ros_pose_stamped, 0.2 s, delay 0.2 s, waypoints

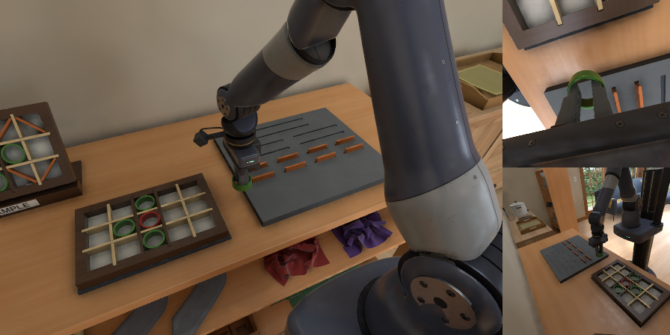R 482 116 88, 0 -1 -100, 100 0 0, 18. Base. Camera 6 302 605, 67 -30 -68, -41 -91 0
pose: {position: {x: 0.4822, y: 0.1158, z: 0.0881}, orientation: {x: 0.708, y: 0.706, z: -0.002, w: 0.003}}
gripper: {position: 0.0181}
base: {forward: 0.0000, left: 0.0000, turn_left: 0.000}

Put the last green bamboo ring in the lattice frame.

pose: {position: {x: 0.4924, y: 0.2200, z: 0.0877}, orientation: {x: 0.708, y: 0.707, z: 0.002, w: 0.003}}
gripper: {position: 0.0253}
base: {forward: 0.0000, left: -0.0002, turn_left: 0.000}
